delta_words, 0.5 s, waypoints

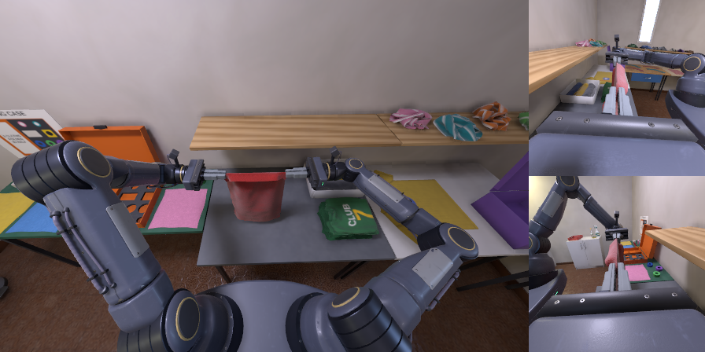R 88 463 428, -100 5 -3, -3 0 100, 4. L -149 464 422, 100 5 2, 2 0 -100, 4. Base. Head 0 48. Camera 845, 0 74 67, 100 0 0

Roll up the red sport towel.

R right 0 close 4 L right 0 close 2 B500500500 E501500
